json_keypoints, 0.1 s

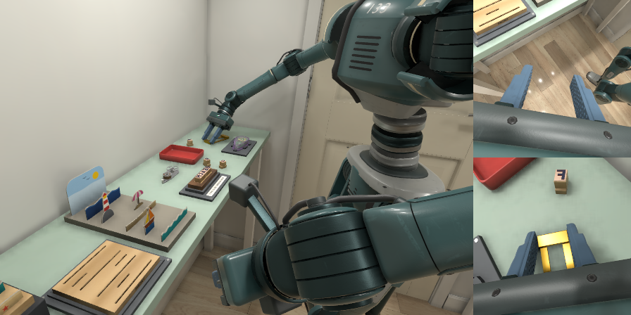R 494 -442 17, 46 52 -72, 74 -67 -1, 39. L 364 378 135, 29 -60 -74, -90 -44 0, 52. Base. Camera 381 667 438, -1 -91 -41, -100 -2 5
{"right": {"points": [438.5, -504.5, 103.5, 471.7, -422.6, 17.1, 515.6, -462.3, 16.7]}, "left": {"points": [328.6, 450.9, 224.2, 331.8, 362.6, 135.4, 396.0, 394.3, 135.1]}, "base": [0.0, 0.0, 0.000]}

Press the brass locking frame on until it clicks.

{"right": {"points": [438.6, -504.6, 104.5, 486.3, -435.7, 18.0, 501.1, -449.1, 17.8]}, "base": [-0.1, -0.1, 0.000]}
